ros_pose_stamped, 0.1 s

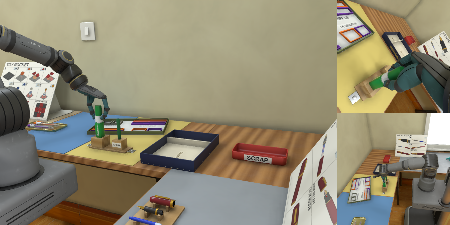R 432 22 855, 0 0 -100, 29 -96 0, 18, tips 13 24 105, 18 55 106, 4 53 105. Base. Camera -373 -631 1117, 87 42 -25, 42 -91 -4
pose: {position: {x: 0.4320, y: 0.0219, z: 0.8553}, orientation: {x: -0.990, y: -0.144, z: 0.002, w: 0.000}}
gripper: {position: 0.0176}
thumb: {thumb_x: 0.0127, thumb_y: 0.0239, thumb_z: 0.1047}
index: {index_x: 0.0184, index_y: 0.0549, index_z: 0.1058}
middle: {middle_x: 0.0037, middle_y: 0.0533, middle_z: 0.1051}
base: {forward: 0.0000, left: 0.0000, turn_left: 0.000}

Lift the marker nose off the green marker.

pose: {position: {x: 0.4315, y: 0.0227, z: 0.8561}, orientation: {x: -0.902, y: -0.431, z: 0.002, w: -0.001}}
gripper: {position: 0.0030}
thumb: {thumb_x: 0.0133, thumb_y: 0.0389, thumb_z: 0.1000}
index: {index_x: 0.0174, index_y: 0.0441, index_z: 0.1027}
middle: {middle_x: 0.0040, middle_y: 0.0487, middle_z: 0.1034}
base: {forward: 0.0001, left: 0.0000, turn_left: 0.000}
